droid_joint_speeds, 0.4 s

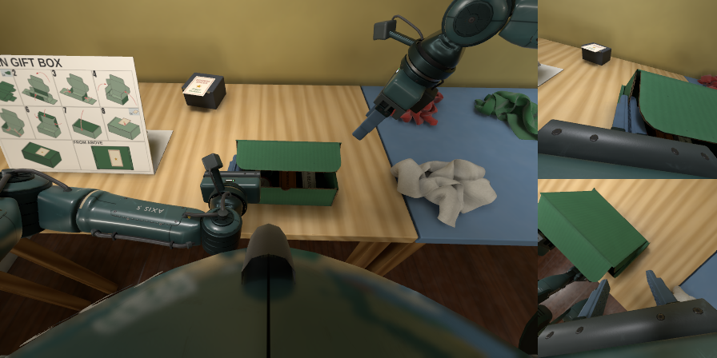R joints 115 54 -114 108 105 -64 -5, 475 -194 232, 19 28 -94, 82 -57 -1, 62. L joints 59 31 -102 121 -22 -92 100, 471 69 127, 97 -3 -26, -3 -100 2, 2. Torso joints 467. Base. Head 0 52. Camera 105 0 528, 62 0 -79, 0 -100 0

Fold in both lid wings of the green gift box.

[-0.10, -1.04, 0.09, -0.46, 0.22, -0.43, -0.52, 0.43, 0.01, 0.00, 0.01, 0.01, 0.01, -0.01, -0.01, 1.00, -0.005, 0.000, 0.000, 0.000, 0.00, 0.00]
